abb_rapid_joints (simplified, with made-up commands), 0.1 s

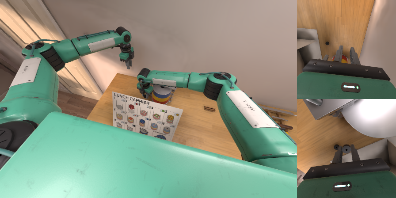R joints 76 -4 -103 73 -101 75 -80, 539 149 110, 0 0 -100, -34 -94 0, 26. L joints 83 45 -88 84 85 -87 121, 672 304 255, 0 0 -100, 99 -13 0, 23. Torso joints 843. Base. Camera 125 20 740, 52 13 -84, 25 -97 0
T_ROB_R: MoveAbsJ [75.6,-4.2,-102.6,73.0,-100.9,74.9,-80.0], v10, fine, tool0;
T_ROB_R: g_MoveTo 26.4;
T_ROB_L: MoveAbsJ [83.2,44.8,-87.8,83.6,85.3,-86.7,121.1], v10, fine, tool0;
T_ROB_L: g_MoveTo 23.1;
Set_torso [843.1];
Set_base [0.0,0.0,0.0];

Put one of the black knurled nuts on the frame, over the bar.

T_ROB_R: MoveAbsJ [79.9,-1.3,-100.4,77.6,-98.0,78.0,-84.6], v300, fine, tool0;
T_ROB_R: g_MoveTo 16.8;
T_ROB_L: MoveAbsJ [83.2,44.8,-87.8,83.7,85.3,-86.7,121.2], v10, fine, tool0;
Set_base [0.0,0.1,0.0];
